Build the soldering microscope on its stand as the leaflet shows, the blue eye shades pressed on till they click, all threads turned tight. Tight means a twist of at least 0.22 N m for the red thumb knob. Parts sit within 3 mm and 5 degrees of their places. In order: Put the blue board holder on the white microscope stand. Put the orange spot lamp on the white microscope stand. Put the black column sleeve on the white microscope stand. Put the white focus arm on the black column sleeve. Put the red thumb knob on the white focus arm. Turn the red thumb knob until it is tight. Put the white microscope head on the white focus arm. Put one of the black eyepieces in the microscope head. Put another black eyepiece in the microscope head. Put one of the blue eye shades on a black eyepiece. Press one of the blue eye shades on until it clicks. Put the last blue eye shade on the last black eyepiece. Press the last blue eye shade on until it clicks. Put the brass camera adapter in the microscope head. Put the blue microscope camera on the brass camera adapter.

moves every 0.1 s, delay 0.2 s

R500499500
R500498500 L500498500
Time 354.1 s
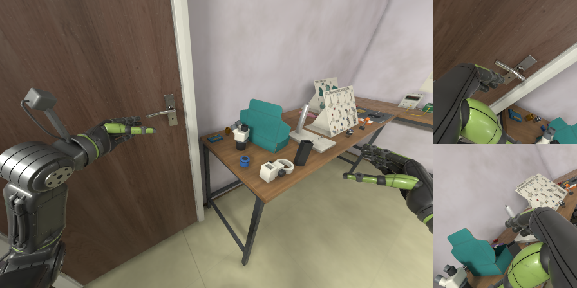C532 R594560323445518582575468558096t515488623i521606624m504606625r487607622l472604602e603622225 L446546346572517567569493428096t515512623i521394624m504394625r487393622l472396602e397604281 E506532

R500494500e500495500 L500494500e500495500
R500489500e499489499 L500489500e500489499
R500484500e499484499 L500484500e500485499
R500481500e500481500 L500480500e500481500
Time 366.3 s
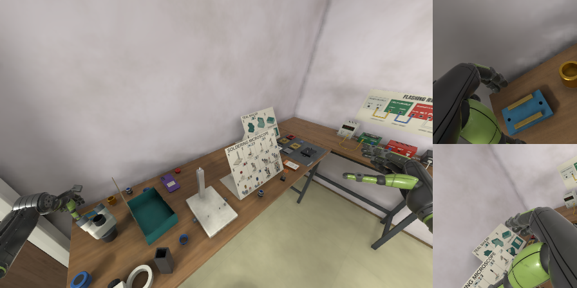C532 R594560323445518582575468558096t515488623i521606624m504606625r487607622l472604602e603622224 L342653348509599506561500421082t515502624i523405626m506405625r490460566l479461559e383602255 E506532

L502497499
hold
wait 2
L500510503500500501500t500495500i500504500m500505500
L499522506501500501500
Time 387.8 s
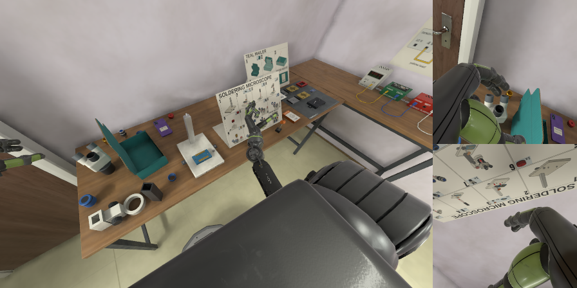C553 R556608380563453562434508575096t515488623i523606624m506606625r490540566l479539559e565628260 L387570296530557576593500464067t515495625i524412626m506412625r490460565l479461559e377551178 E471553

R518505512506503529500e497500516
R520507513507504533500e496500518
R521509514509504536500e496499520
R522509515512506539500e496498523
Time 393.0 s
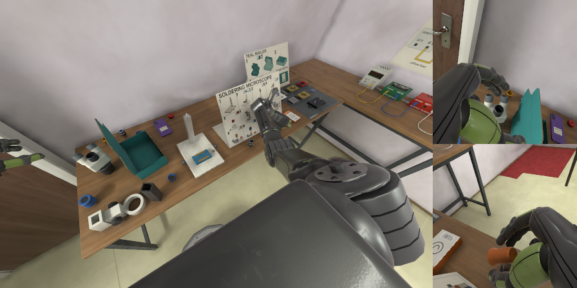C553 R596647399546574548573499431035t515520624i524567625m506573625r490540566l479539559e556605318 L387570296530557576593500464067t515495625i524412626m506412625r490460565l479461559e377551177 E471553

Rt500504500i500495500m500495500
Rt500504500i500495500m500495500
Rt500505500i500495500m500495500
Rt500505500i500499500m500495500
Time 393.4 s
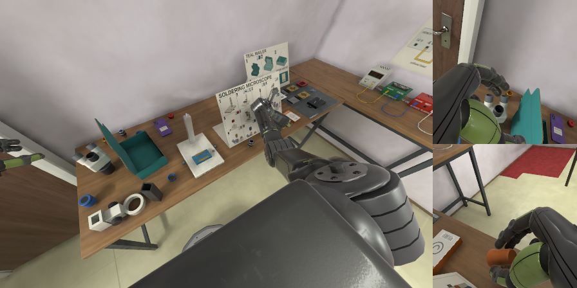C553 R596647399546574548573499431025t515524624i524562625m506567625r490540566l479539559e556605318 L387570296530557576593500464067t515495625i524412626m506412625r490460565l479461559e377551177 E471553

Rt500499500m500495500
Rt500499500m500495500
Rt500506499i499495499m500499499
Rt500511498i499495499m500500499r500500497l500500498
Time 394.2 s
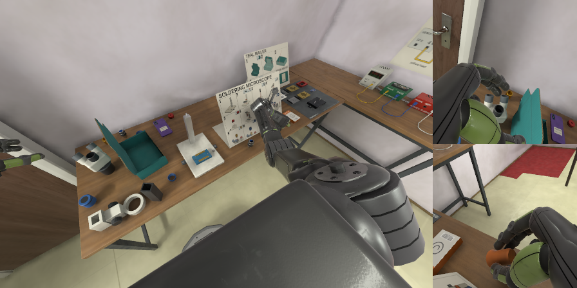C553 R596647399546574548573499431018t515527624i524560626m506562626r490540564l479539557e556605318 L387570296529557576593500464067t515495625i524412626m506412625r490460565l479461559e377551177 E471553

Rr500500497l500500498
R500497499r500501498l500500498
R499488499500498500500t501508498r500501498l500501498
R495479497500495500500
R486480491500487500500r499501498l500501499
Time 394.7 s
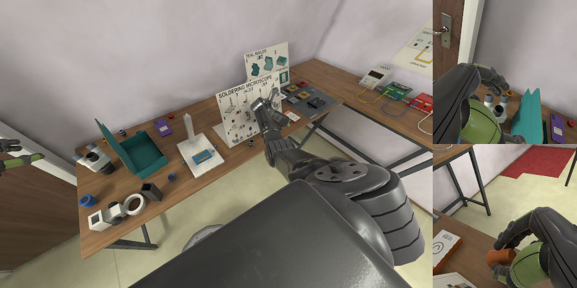C553 R596646399546575548573499432018t514527624i524559626m506562625r490541560l479540554e556605318 L387570296530557576593500464067t515495625i524412626m506412625r490460565l479461559e377551177 E471553

R476486486500479500500t502509498l500501499
R472490484500474499500t502510498i499494498m500496498l500501499
R472491484500474499500r500501499e520518463
R472492485500474500500r500501499l500500499e521513466
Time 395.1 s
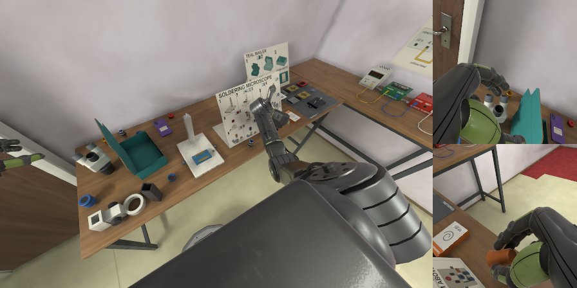C553 R588639396533575558587499451018t515527624i524559626m506562625r490542558l478541552e560614308 L387570296530557576593500464067t515495625i524412626m506412625r490460565l479461559e377551177 E471553

R472492486501474500500e520509469
R472493486501474500500e521507471
R472492487500474501500e522503475
R472492487500474501500e523500477
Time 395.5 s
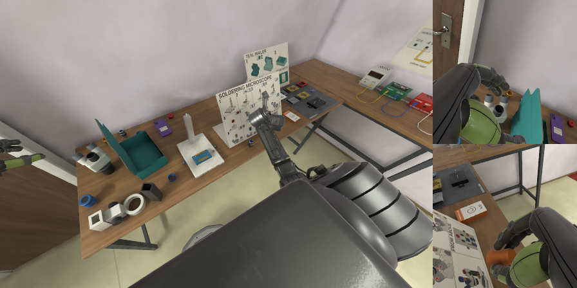C553 R574636390508574566599499489018t515527624i525559626m506561625r490542557l478542551e568620293 L387570296530557576593500464067t515495625i524412626m506412625r490460565l479461559e377551177 E471553

R473492486500474500500e524496479
R473492486500474500500e524494481
R473492487500474500500e524492485
R472492487500474500500e525489488
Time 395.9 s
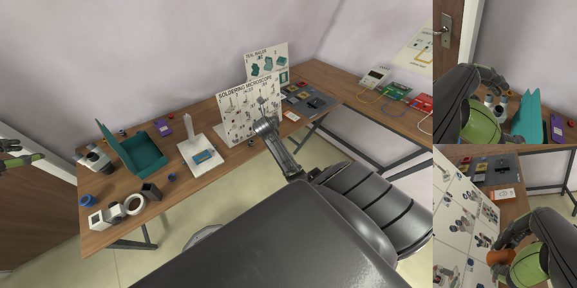C553 R561633385482575564596499528018t515527624i525559626m506561625r490542557l478542551e578621283 L387570296530557576593501464067t515495625i524412626m506412625r490460565l479461559e377551177 E471553

R472492488500474501500e525487491
R473492488500474501500e525484495
R473493488500474500500e525482499
R472492489501474500500e525479504
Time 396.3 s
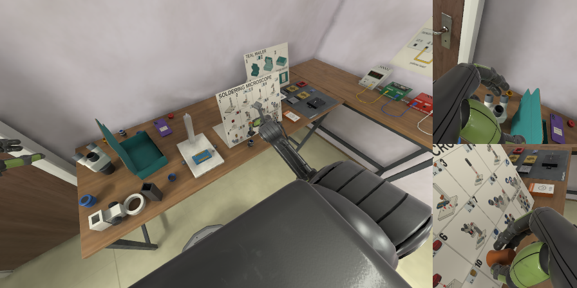C553 R547630379458575551577500563018t515527624i525559626m506561625r490542557l478542551e589616277 L387570296530557576593501464067t515495625i524412626m506412625r490460565l479461559e377551177 E471553

R472492489500474501500
R472493489500475501500
R472493489500474501500
R471493490500474500500
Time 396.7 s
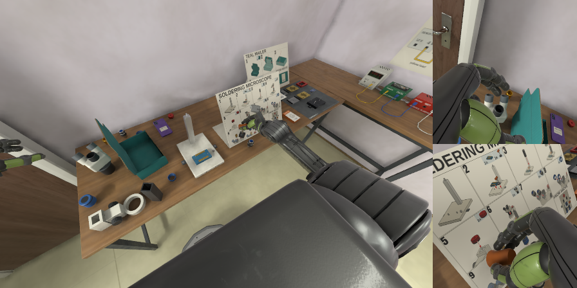C553 R534627373441575531547500588018t515527624i525559626m506561625r490542557l478542551e599607279 L387570296530557576593500464067t515495625i524412626m506412625r490460565l479461559e377551177 E471553

R471492491500474500500
R471492490500474501500
R471492490500474501500t503510498i498493498m500497499r500501499
R471492491500475500500
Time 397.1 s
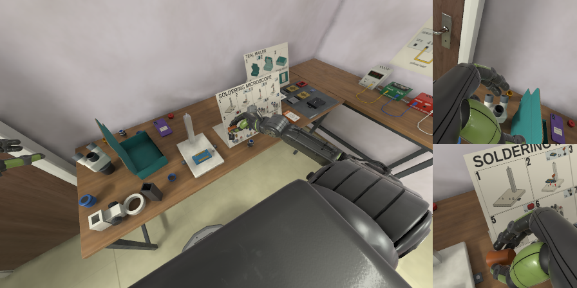C553 R520624367434575506508500600018t515527624i525559626m506561625r490542557l478542551e606595287 L387570296529557576593501464067t515495625i524412626m506412625r490460565l479461559e377551177 E471553

R472493492500475500500
R472498492500475500500
R472505492501476500500
R477517493501481501500
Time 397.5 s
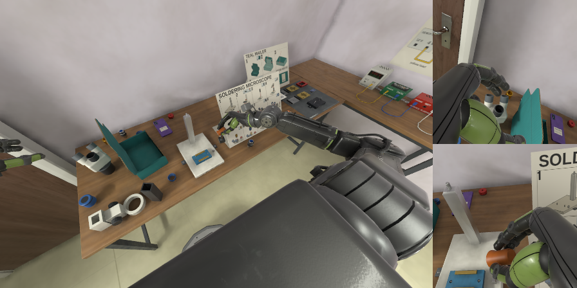C553 R506622362437575479469500595018t516527624i524559626m506561625r490543556l478542551e606584301 L387570296529557576593501464067t515495625i524412626m506412625r490460565l479461559e377551177 E471553

R485527495500488501500
R493526497500494500500
R499520499
R501510500
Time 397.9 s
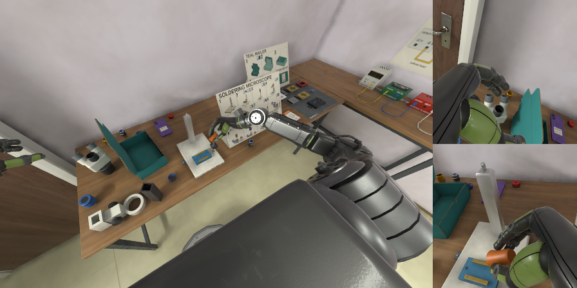C553 R498631358443574464446500584018t516527624i524559626m506561625r490543556l478542551e597592306 L387570296529557576593500464067t515495625i524412626m506412625r490460565l479461559e377551177 E471553

R501503500
hold
hold
R501504502499503501500
R502509504497505502500
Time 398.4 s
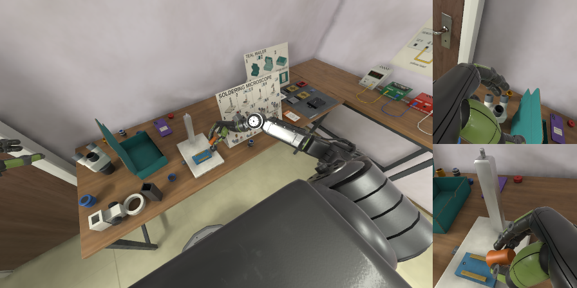C553 R498635359444574464446500584018t516527624i524559626m506561625r490543556l478542551e595595306 L387570296529557576593501464067t515495625i524412626m506412625r490460565l479461559e377551177 E471553

R502509502t501510498m500498500
R501506501499502501500
R500503500500501501500
hold
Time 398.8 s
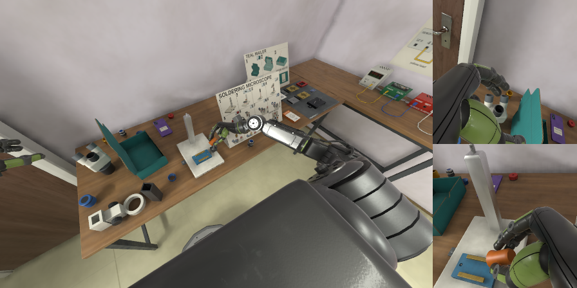C553 R498639360441572464450502586018t516527625i524559626m506561625r490543556l478542551e594596305 L387570296530557576593500464067t515495625i524412626m506412625r490460565l479461559e377551177 E471553

hold
hold
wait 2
R501498498
hold
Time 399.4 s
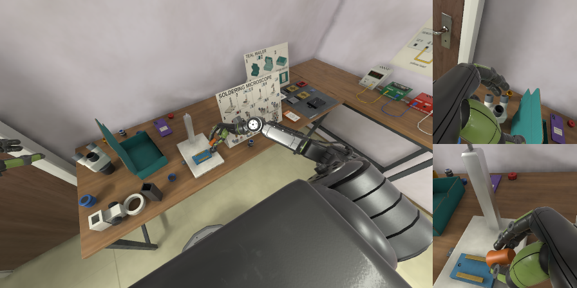C553 R498640360440572465450501587018t516528625i524559626m506562626r490543556l478542551e594597305 L387570296529557576593500464067t515495625i524412626m506412625r490460565l479461559e377551177 E471553

hold
hold
R500502499
R500504499500501500500
R500505499
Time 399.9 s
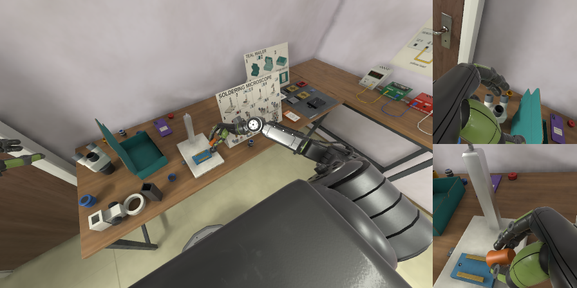C553 R498640360440572465450501587018t516528625i524559626m506562626r490543556l478542551e594597304 L387570296530557576593500464067t515495625i524412626m506412625r490460565l479461559e377551177 E471553

R501505499501501500500
hold
R500500498
hold
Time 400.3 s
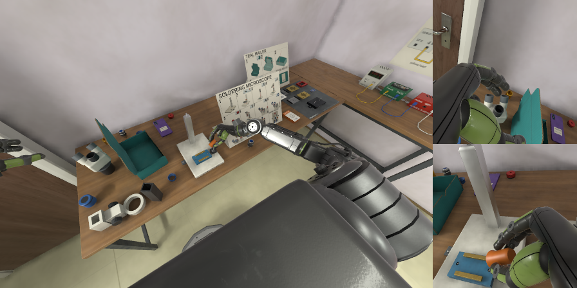C553 R498642360440572466451501587018t516528625i524559626m506562626r490543556l478542551e594598304 L387570296530557576593500464067t515495625i524412626m506412625r490460565l479461559e377551177 E471553

Rt500509498i498492497m500497499
R501500499t500507499i499494498m500498499
Rt500502500i500498500m500499500
R501499499t500499500i500501500m500501500
Rt500497500i500503500m500504500
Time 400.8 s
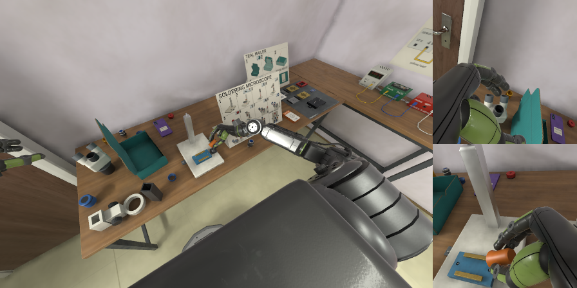C553 R498642360440572466452501588018t516527625i525559626m506562626r490543556l478542551e594598304 L387570296530557576593500464067t515495625i524412626m506412625r490460565l479461559e377551177 E471553

R500498499t500495500i500505500m500505500
R501498500t500485499i500516499m500516499r500498503l500499501
R502496501t500481499i499522499m500521499r500499503l501498505
R506488502t499487500i499520499m500517500r500498506l500499504
R507480502500500500500r500499504l500499502
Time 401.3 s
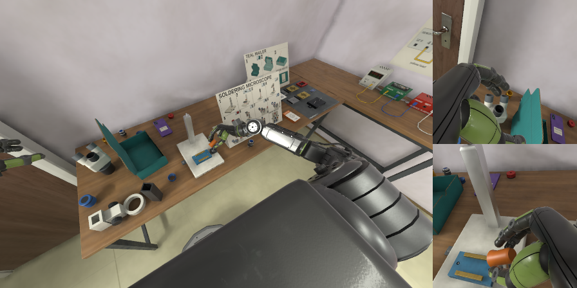C553 R498642360440572466452501587033t516520625i525567626m506570626r490543557l478541551e594598304 L387570296530557576593500464067t515495625i524412626m506412625r490460565l479461559e377551177 E471553

R499479491496499496500i500504500l500500502
R487481478492497492500r500500502
R477488468491497489500r500500502
R471494463491497488500r500500502l501500502
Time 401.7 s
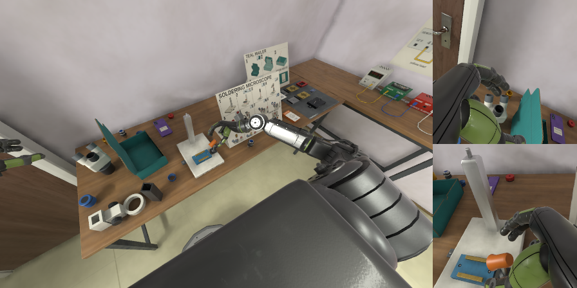C553 R499635359442573464451504587065t515507625i524587625m506586626r490541562l478540556e596594305 L387570296529557576593501464067t515495625i524412626m506412625r490460565l479461559e377551177 E471553

R468496460492498487500r500500502
R468496460494500487500
R468496460498503488500l500500501
R468496460501505489500
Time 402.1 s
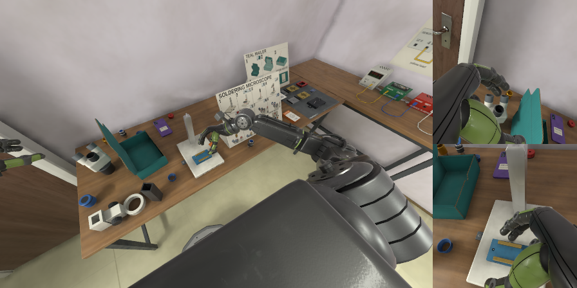C553 R487632343457576452451525583065t515507625i524587625m506587626r490541565l479540558e589595311 L387570296529557576593500464067t515495625i524412626m506412625r490460565l479461559e377551177 E471553

R467496462504508492500
R466497462507511496500
R466497463509514501500
R466496464511516506500
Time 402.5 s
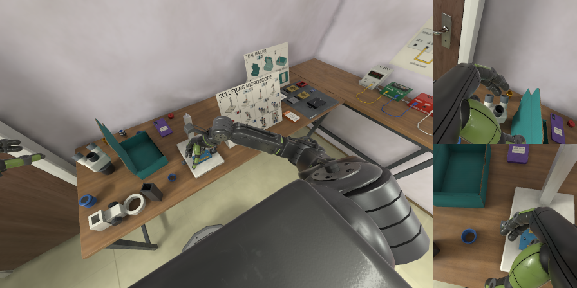C553 R473631326466583455462531587065t515507625i524587625m506587626r490541565l478540559e573603315 L387570296529557576593500464067t515495625i524412626m506412625r490460565l479461559e377551177 E471553

R468497467511516512500
R471498470510516516500e476527466
R475499472508516518500e483524463
R479499476507514519500e489520462
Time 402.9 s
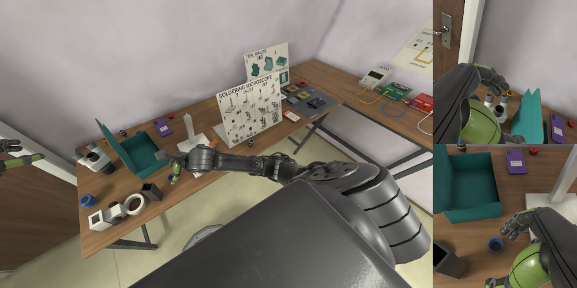C553 R457631312451584478482515597065t515507625i524587625m506587626r490541565l478540559e556616306 L387570296530557576593500464067t515495625i524412626m506412625r490460565l479461559e377551177 E471553

R483499480505511517500e493515467
R488499485504509513500e495510475
R494499492502505508500e497505486
hold
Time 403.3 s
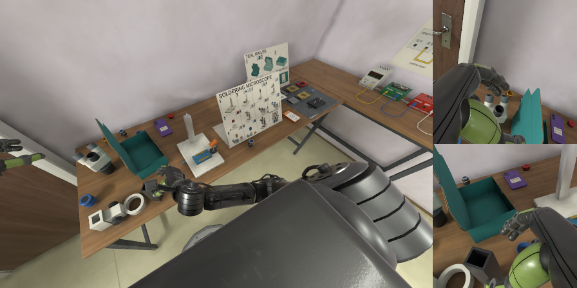C553 R446630302428570499500502600065t515507625i524587625m506587626r490541565l478540559e551625291 L387570296530557576593500464067t515495625i524412626m506412625r490460565l479461559e377551178 E471553

hold
hold
hold
hold
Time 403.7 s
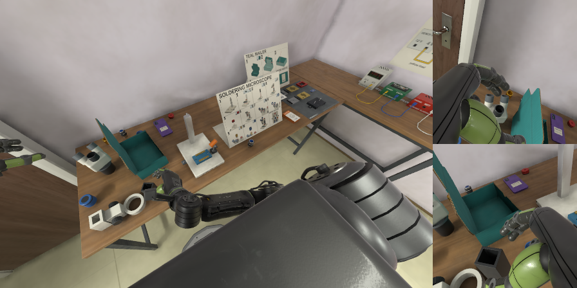C553 R444630300424564503505500600065t515507625i524587625m506587626r490541565l478540559e550626287 L387570296530557576593500464067t515495625i524412626m506412625r490460565l479461559e377551178 E471553

R502499501
hold
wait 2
R496507500501500500500t500503500i500495500m500495500
R490514500
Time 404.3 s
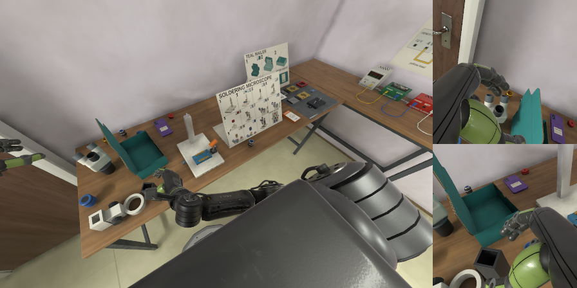C553 R444630300424564503505500600065t515507625i524587625m506587626r490541565l478540559e550626287 L387570296530557576593500464067t515495625i524412626m506412625r490460565l479461559e377551178 E471553

R488517500i500495500m500495500
R489516501t500503500i500495500m500495500
R491514501i500495500m500495500
R493510500t500503500i500495500m500494500
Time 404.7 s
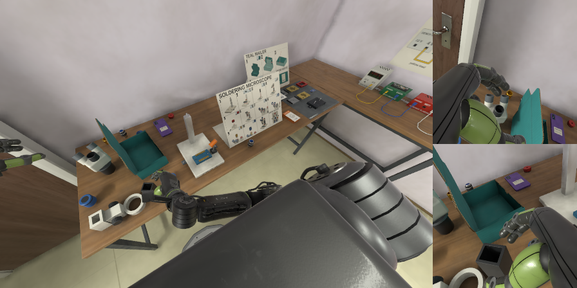C553 R440635300424565504505499600057t515509625i524582625m506582626r490541565l478540559e548627286 L387570296530557576593500464067t515495625i524412626m506412625r490460565l479461559e377551178 E471553

R496505500t500504500i500495500m500494500
Ri500495500m500494500
Rt500504500i500495500m500494500
Rt500505500i500495500m500494500
